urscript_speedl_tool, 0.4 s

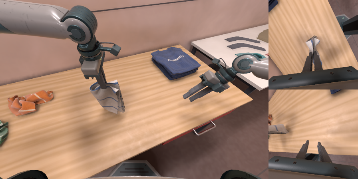R 295 481 342, -50 87 0, 87 50 -1, 39. L -139 368 334, 0 99 10, 0 10 -99, 8. Base. Head 0 50. Camera 1441, 0 77 64, 100 0 0

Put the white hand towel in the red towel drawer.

speedl(in_tool([0.000, 0.001, 0.000, 0.00, 0.00, 0.00]), a=5) # right
rq_move(176) # right
speedl(in_tool([0.001, 0.000, 0.000, 0.00, 0.00, 0.00]), a=5) # left
rq_move(247) # left
set_base([0.001, -0.011, -0.615])
set_head([0.00, 0.00])
